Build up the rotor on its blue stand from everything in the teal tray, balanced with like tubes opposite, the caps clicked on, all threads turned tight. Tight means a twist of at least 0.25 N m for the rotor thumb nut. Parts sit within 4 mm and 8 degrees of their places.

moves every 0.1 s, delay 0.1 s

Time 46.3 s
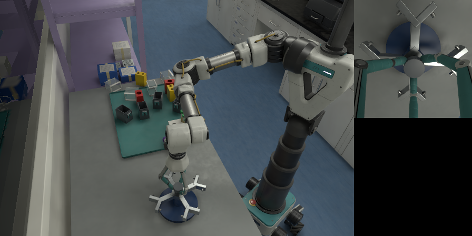C542 R501731404501600499600499491032t500480698i521510699m479513699e510656496

R502497497501569500500
R502497497500569500500i448475472
R502497497500569500500
R501497497500569500500i447477472m545470475e503509499
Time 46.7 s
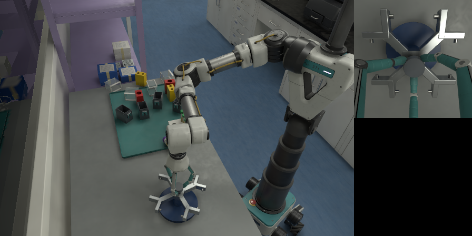C542 R501731405501600500561499421032t500480698i522509699m481513699e511659496

R501497497501569500500
R500497497501569500500i446477471
R500497497500569500500
R499497497500569500500
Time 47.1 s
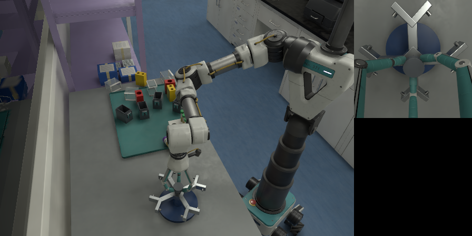C542 R502731405501600500483500401032t500479698i521510699m480512699e513663495

R499497497500569500500e504510499
R499497498501569500500
R498497498501570500500m548473474
R498497499501570500500
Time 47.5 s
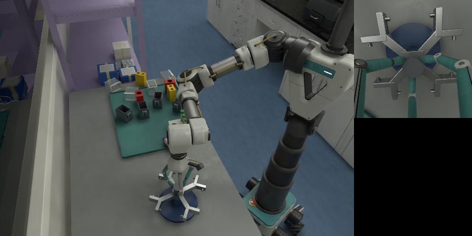C542 R502731404502600500416501445032t500479698i519511699m478510699e515667495

R498497500500570500500
R498496500500569500500i450475472m550475474e507512498
R499496501501569500500e507512497
R499496501501569500500e508513496
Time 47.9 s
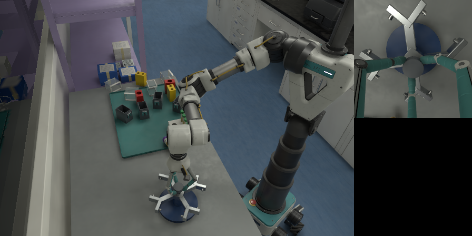C542 R502731404502600499403502525032t500479698i518511699m477510699e517672494

R499496501501569500500e509515495
R500496501501565500500e510515495
R500496501500546500500
R501496501500524501500
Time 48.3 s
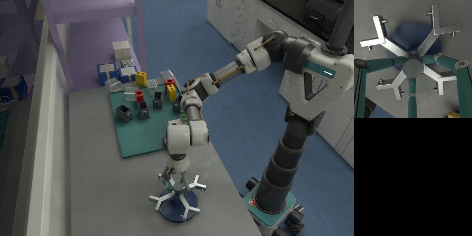C542 R501731404502600500452501588032t500479698i519511699m478511699e520677492

R501496501500508501500i450473472m551475474
hold
hold
Rt500529489i460480481m540481483
